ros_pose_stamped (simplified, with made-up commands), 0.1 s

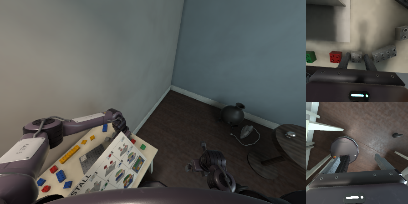R 242 -251 116, 0 0 -100, 0 -100 0, 110. L 471 202 17, 0 0 -100, 54 84 0, 45. Base. Camera 133 -1 804, 66 -1 -75, -2 -100 0
right_pose: {position: {x: 0.2422, y: -0.2508, z: 0.1164}, orientation: {x: 1.000, y: 0.000, z: -0.001, w: 0.001}}
right_gripper: {position: 0.1100}
left_pose: {position: {x: 0.4712, y: 0.2017, z: 0.0173}, orientation: {x: -0.279, y: -0.960, z: 0.001, w: 0.002}}
left_gripper: {position: 0.0454}
base: {forward: 0.0000, left: 0.0000, turn_left: 0.000}

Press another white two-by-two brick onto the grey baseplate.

right_pose: {position: {x: 0.2420, y: -0.2509, z: 0.1163}, orientation: {x: 1.000, y: 0.000, z: -0.001, w: 0.000}}
left_pose: {position: {x: 0.4712, y: 0.2016, z: 0.0176}, orientation: {x: -0.279, y: -0.960, z: 0.001, w: 0.001}}
left_gripper: {position: 0.0204}
base: {forward: -0.0001, left: 0.0002, turn_left: 0.000}
